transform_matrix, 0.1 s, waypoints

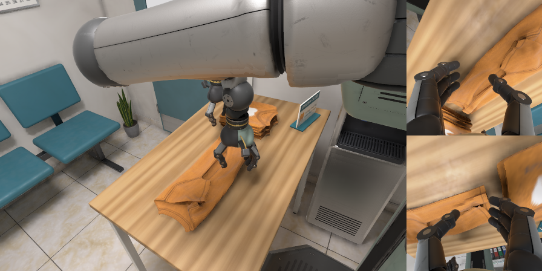R 519 -134 117, -3 0 -100, -20 -98 0, 54, tips 0 -37 145, 23 35 146, 0 35 146, -23 35 146. L 352 33 107, 2 -1 -100, 76 65 1, 54, tips 0 37 145, 23 -35 147, 0 -35 147, -23 -35 147. Base. Camera 84 481 618, 52 -60 -61, -79 -60 -8
right matrix: 0.980 -0.196 -0.030 0.519 -0.196 -0.981 0.003 -0.134 -0.029 0.003 -1.000 0.117; gripper: 0.054; thumb: 0.000 -0.037 0.145; index: 0.023 0.035 0.146; middle: 0.000 0.035 0.146; ring: -0.023 0.035 0.146
left matrix: -0.653 0.757 0.022 0.352 0.757 0.654 -0.006 0.033 -0.019 0.012 -1.000 0.107; gripper: 0.054; thumb: 0.000 0.037 0.145; index: 0.023 -0.035 0.147; middle: 0.000 -0.035 0.147; ring: -0.023 -0.035 0.147
base: 0.000 0.000 0.000

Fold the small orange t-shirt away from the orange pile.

right matrix: 0.993 -0.112 -0.035 0.519 -0.112 -0.994 0.002 -0.133 -0.035 0.002 -0.999 0.109; gripper: 0.055; index: 0.023 0.036 0.146
left matrix: -0.808 0.589 0.031 0.365 0.589 0.808 -0.007 -0.010 -0.029 0.012 -1.000 0.106
